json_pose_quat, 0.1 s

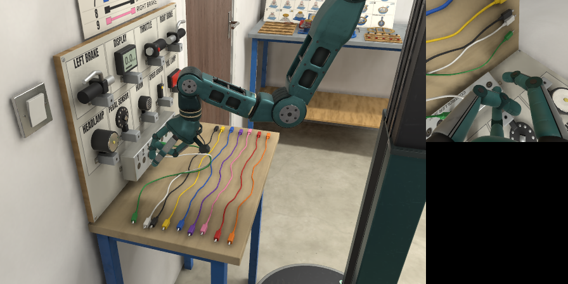R 521 155 941, 55 37 -75, 61 43 66, 30, tips 0 30 106, 18 10 152, -18 10 152. Base. Camera 116 970 1511, 25 -83 -50, -96 -29 0
{"arm": {"position": [0.521, 0.155, 0.941], "rotation": [0.168, 0.433, 0.829, 0.311], "gripper": 0.030, "thumb": [0.000, 0.030, 0.106], "index": [0.018, 0.010, 0.152], "middle": [-0.018, 0.010, 0.152]}, "base": [0.000, 0.000, 0.000]}

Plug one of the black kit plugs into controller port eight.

{"arm": {"position": [0.513, 0.180, 0.939], "rotation": [0.136, 0.360, 0.864, 0.323], "index": [0.017, 0.010, 0.152], "middle": [-0.017, 0.010, 0.152]}}
